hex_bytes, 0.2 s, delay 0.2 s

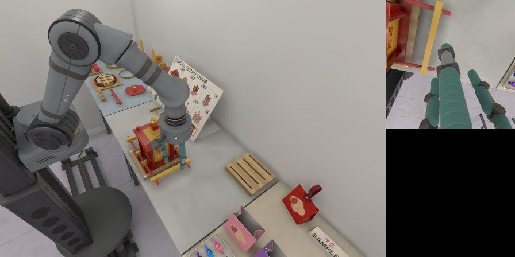R -31 592 441, 1 100 -1, 100 -1 8, 60. Base. Camera 1505, 4 70 72, 100 -5 0

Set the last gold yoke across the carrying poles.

done
